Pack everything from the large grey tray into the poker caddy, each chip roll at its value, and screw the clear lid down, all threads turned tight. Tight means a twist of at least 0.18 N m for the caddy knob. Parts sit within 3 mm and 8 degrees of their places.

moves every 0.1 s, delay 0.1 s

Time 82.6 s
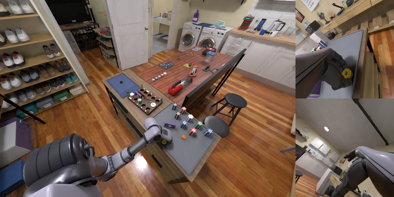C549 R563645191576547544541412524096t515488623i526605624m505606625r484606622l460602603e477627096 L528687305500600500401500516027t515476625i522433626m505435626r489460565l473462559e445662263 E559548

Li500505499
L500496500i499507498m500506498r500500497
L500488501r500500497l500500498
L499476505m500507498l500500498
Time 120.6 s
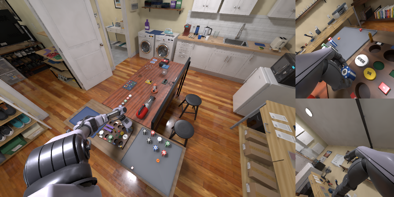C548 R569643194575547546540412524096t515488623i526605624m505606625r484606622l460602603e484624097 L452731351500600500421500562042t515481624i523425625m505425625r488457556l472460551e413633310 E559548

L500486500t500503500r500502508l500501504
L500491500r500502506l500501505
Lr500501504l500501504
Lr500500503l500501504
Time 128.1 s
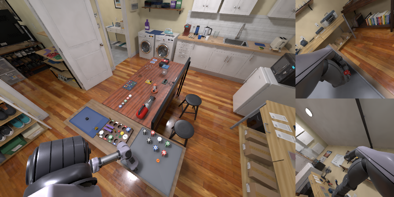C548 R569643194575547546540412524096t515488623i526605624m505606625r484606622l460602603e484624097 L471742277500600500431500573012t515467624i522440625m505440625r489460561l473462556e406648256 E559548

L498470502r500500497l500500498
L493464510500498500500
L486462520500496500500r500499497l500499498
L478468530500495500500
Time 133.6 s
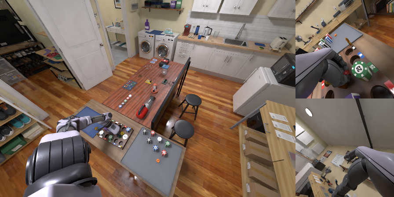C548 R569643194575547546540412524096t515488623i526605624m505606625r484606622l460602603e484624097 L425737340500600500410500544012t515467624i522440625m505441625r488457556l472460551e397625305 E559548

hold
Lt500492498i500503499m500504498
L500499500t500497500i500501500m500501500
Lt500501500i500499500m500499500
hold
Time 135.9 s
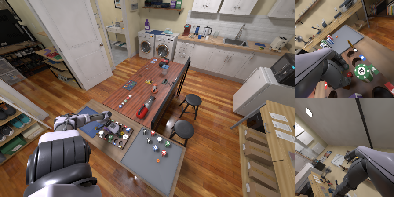C548 R569643194575547546540412524096t515488623i526605624m505606625r484606622l460602603e484624097 L425733340500600500410500544025t515473624i522433625m505433625r489460566l473462559e394621307 E559548

L501485499t500506500i501494500m500495500
L506476498500501500500t500505500
L513472493500503499500i500498500
L528475485500507499500
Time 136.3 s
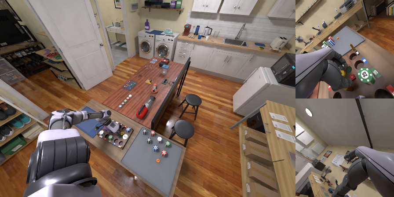C548 R569643194575547546540412524096t515488623i526605624m505606625r484606622l460602603e484624097 L429723338500600500411500547036t515479624i523428625m505428625r489460566l473462559e390610311 E559548

L542483476499509500500
L554494471499511500500
L556502470500512500500
L557506470500512499500
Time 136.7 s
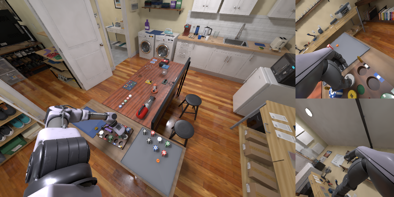C548 R569643194575547546540412524096t515488623i526605624m505606625r484606622l460602603e484624098 L447721328500600500419500558036t515479624i523428625m505428625r489460566l473462559e390612309 E559548

L559507469500512499500
L557507470500512500500
L557507470501513500500
L557507470501512500500
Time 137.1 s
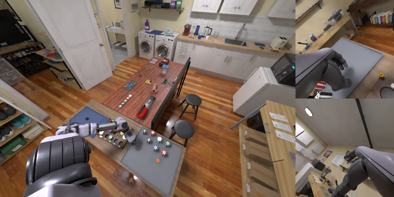C548 R569643194576547545540412524096t515488623i526605624m505606625r484606622l460602603e484624098 L471724316500600500430500572036t515479624i523428625m505428625r489460566l473462559e400636294 E559548

L557507470500512500500
L557507470500512500500
L558507469500513500500
L557507469500513500500
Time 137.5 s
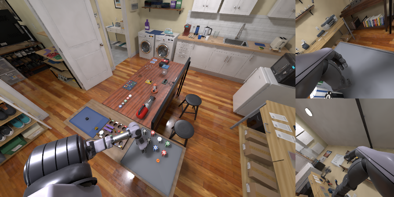C548 R569643194576547545540412524096t515488623i526605624m505606625r484606622l460602603e484624098 L494727304500600500444501583036t515479624i523428625m505428625r489460566l473462559e424654278 E559548

L556506470500512501500
L555507471500512501500
L553510472500511500500
L540517479500508500500
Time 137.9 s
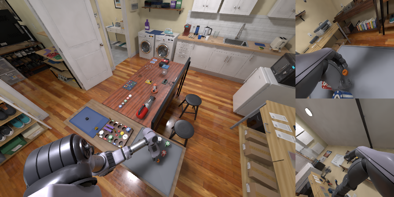C548 R569643194576547545540412524096t515488623i526605624m505606625r484606622l460602603e484624098 L517730292500600499458501591036t515479624i523428625m505428625r489460566l473462559e451659267 E559548

L526522486501506500500
L512522493
L504518497
L500510500500500500500
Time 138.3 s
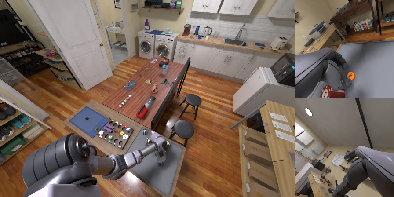C548 R569643194575547546540412524096t515488623i526605624m505606625r484606622l460602603e484624098 L524739288500600500463500593036t515479624i523428625m505428625r489460566l473462559e462658266 E559548

hold
hold
hold
hold
hold
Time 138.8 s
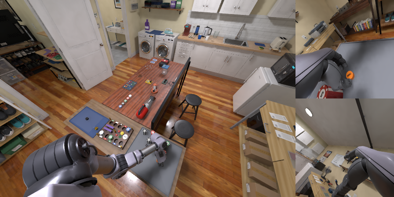C548 R569643194575547546540412524096t515488623i526605624m505606625r484606622l460602603e484624097 L524739288500600500463500593036t515479624i523428625m505428625r489460566l473462559e463658266 E559548

hold
L500505500
L499509500
L500512500
L500511500
L500507500
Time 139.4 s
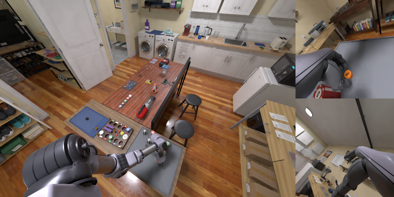C548 R569643194575547546540412524096t515488623i526605624m505606625r484606622l460602603e484624097 L524744288500600500463500593036t515479624i523428625m505428625r489460566l473462559e465657268 E559548

hold
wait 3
Lt500498500i500501500m500501500
Lt500495500i500504500m500505500
hold
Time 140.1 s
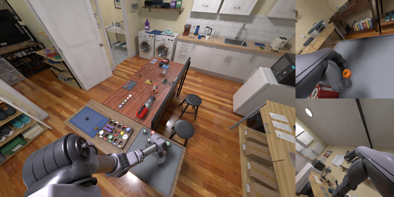C548 R569643194575547546540412524096t515488623i526605624m505606625r484606622l460602603e484624097 L523744288500600500463500593035t515478624i523428625m505428625r489460566l473462559e465657268 E559548

Lt500496500i500504500m500505500
Lt500497500i500504500m500505500
Lt500497500i500504500m500505500
Lt500496500i500504500m500505500
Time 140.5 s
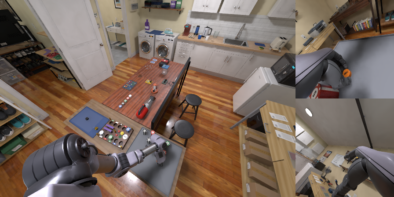C548 R569643194575547546540412524096t515488623i526605624m505606625r484606622l460602603e484624097 L523744288500600500463500593024t515473624i522434625m505435625r489460566l473462559e465657268 E559548

Lt500501500i500504500m500499500
Li500502500
Lt500495499i500501500m500503499
Lt501489498i500502499m500506498r500500497l500500498
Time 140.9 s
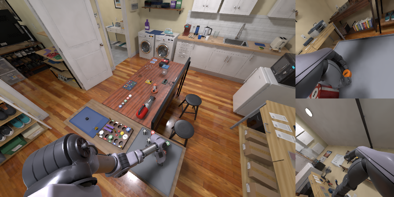C548 R569643194575547546540412524096t515488623i526605624m505606625r484606622l460602603e484624097 L523744288500600500463500593024t515474624i522436625m505435625r489460566l473462559e465657268 E559548

Lt501493499i500500499m500504499
L500499500t501493499i500502499r500500497l500500497
L500494500t500493498i500503499m500504498r500500497
L498487501t500492498m500505498l500500498
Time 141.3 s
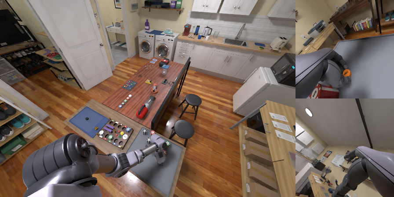C548 R569643194575547546540412524096t515488623i526605624m505606625r484606622l460602603e484624097 L523743288500600500463500593021t515472624i522436625m505436625r489460562l473462556e464657268 E559548

L492479504r500500497l500500498
L483475510r500500497l500500498
L467479518t500491498i500504499l500499498
L452485526t500490497i500505499m500506498r500499497l500499498
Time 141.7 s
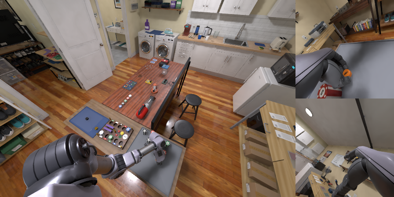C548 R569643194575547546540412524096t515488623i526605624m505606625r484606622l460602603e484624097 L519735291500600500463500593021t515472624i522436625m505436625r489460559l473462554e454659268 E559548

L443491531t501489497l500499498
L441493533l500499498
L439494534r500499499
L438494534
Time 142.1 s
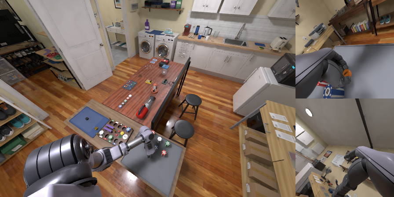C548 R569643194575547546540412525096t515488623i526605624m505606625r484606622l460602603e484624097 L496731303500600500463500593020t515471624i522436625m505436625r488459557l472461552e432655279 E559548

L439494533
L441494533
L441494533
L441494533
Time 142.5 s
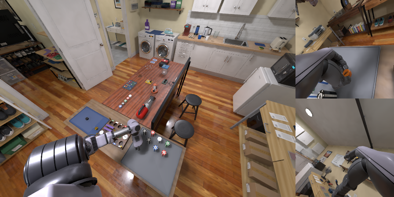C548 R569643194575547546540412525096t515488623i526605624m505606625r484606622l460602603e484624097 L468729318500600500463500593020t515471624i522436625m505436625r488458556l472461551e411643293 E559548

L439494533
L439494533
L443497531
L450502528
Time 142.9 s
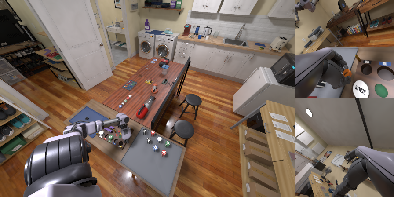C548 R568643194575547546540412524096t515488623i526605624m505606625r484606622l460602603e484624097 L447726329500600500463500593020t515471624i522436625m505436625r488458556l472461551e400629305 E559548

L463512520
L480520511
L493522503
L499516500
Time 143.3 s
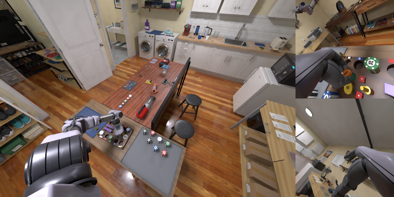C548 R569643194575547546540412524096t515488623i526605624m505606625r484606622l460602603e484624097 L434732336500600499463501593020t515471624i522436625m505436625r488458556l472461551e405631306 E559548

L501508500
L501503500
hold
hold
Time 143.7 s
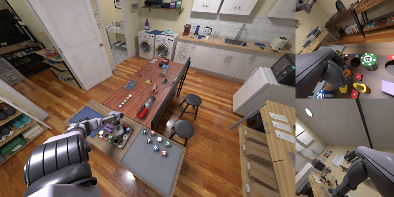C548 R569643194575547546540412524096t515488623i526605624m505606625r484606622l460602603e484624097 L433735336500600500463500593020t515471624i522436625m505436625r488458556l472461551e407633305 E559548

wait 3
L500501499
L501503499t500490498r500499500l500499499
L501504499
L502504500
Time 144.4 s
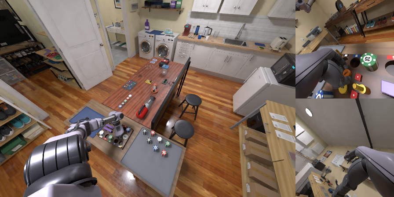C548 R569643194575547546540412524096t515488623i526605624m505606625r484606622l460602603e484624097 L434736336500600500463500593020t515472624i522436625m505436625r488457556l472460551e408634305 E559548

L501502501
hold
L499500501
hold
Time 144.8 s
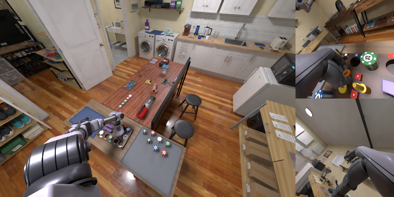C548 R569643194575547546540412524096t515488623i526605624m505606625r484606622l460602603e484624097 L434736336500600500463500593020t515472624i522436625m505436625r488457556l472460550e409635305 E559548

L499501500
L499501499
hold
L500500499
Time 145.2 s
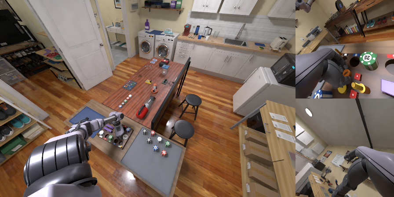C548 R569643194575547546540412524096t515488623i526605624m505606625r484606622l460602603e484624097 L433737336500600500463500593020t515472624i522436625m505436625r488457556l472460550e409635305 E559548

L501500499
L502500499
hold
L501500501
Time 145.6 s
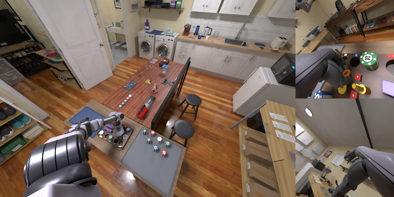C548 R569643194575547546540412524096t515488623i526605624m505606625r484606622l460602603e484624097 L434737336500600500463500593020t515472624i522436625m505437625r488457556l472460550e408635304 E559548

hold
L500501501
hold
L500501500
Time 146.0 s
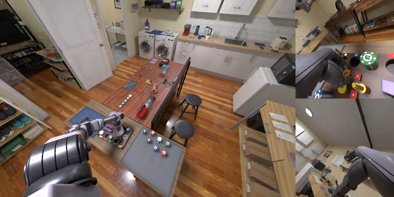C548 R569643194575547546540412524096t515488623i526605624m505606625r484606622l460602603e484624097 L434737336500600500463500593020t515472624i522436625m505436625r488457556l472460550e409635305 E559548

hold
hold
hold
Lt500494499i500502500m500503499
L500499500t500501500i500501500m500501500
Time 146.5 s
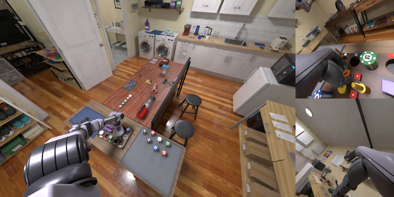C548 R569643194575547546540412524096t515488623i526605624m505606625r484606622l460602603e484624097 L434737336500600500463500593021t515472624i522436625m505436625r488457556l472460550e409635304 E559548

Li500499500m500499500
hold
Lt500500499i500498500m500499500
Lt500501500m500498500
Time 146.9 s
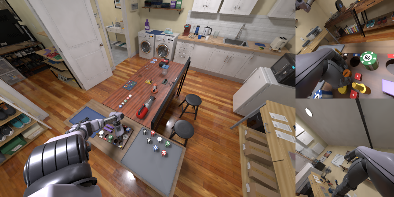C548 R569643194575547546540412524096t515488623i526605624m505606625r484606622l460602603e484624097 L434737336500600500463500593024t515474624i522434625m505435626r488457556l472460550e409635305 E559548

Lt500505500i500495500m500494500
L500499500t500505500i501495500m500493500r500502504l500501504
L500494500m500495500r500503506
L500489500i500498500r500503507l500501504
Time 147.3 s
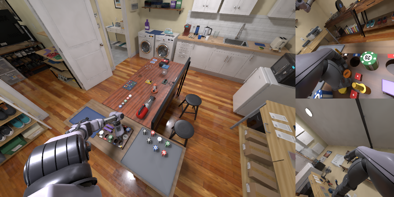C548 R569643194575547546540412524096t515488623i526605624m505606625r484606622l460602603e484624097 L434735336500600500463500593035t515478624i523429625m505428626r489459561l473461554e408634305 E559548

L499491500i500499500r500501506l500501504
L500496500i500499500l500501504
Ll500501504
Lr500500501
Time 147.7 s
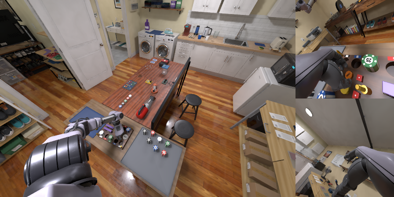C548 R569643194575547546540412524096t515488623i526605624m505606625r484606622l460602603e484624097 L434734336500600500463500593036t515479624i523428625m505428626r489460565l473462559e405632305 E559548

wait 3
L501494500t500503500i500496500m500496500
L505487499t500506500i501494500m500494500
L516485498500501500500
L531487496500502500500
